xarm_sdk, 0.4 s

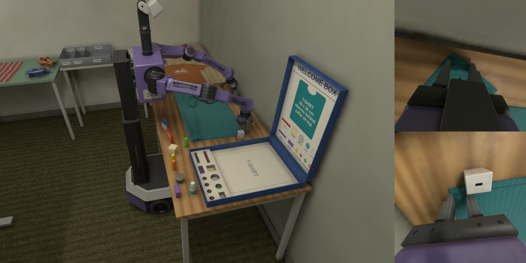R 607 -280 17, 0 0 -100, -100 -2 0, 29. L 720 212 21, 34 1 -94, 2 -100 0, 44. Base. Camera 1 -1588 1056, 17 78 -59, 98 -22 0
right.set_servo_cartesian([606.9, -279.9, 17.2, -179.9, 0.2, -88.8])
right.set_gripper_position(262)
left.set_servo_cartesian([719.5, 212.0, 20.9, -179.8, -20.0, 1.0])
left.set_gripper_position(394)
base.move(0.0, 0.0, 0.0)

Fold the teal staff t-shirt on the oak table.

right.set_servo_cartesian([607.0, -279.8, 11.2, -179.9, 0.2, -88.8])
left.set_servo_cartesian([719.8, 212.0, 13.0, -179.8, -20.0, 1.0])
base.move(-0.2, 0.0, 0.0)
